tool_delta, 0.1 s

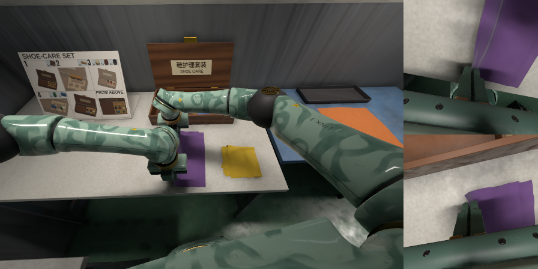R -107 508 411, 0 97 23, 100 0 4, 2. L -101 509 207, 0 100 1, 100 0 4, 2. Base. Head -12 52. Camera 1348, 0 79 61, 100 0 0

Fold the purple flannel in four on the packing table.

R497479515500501500502 L499479518500500500502 E500500
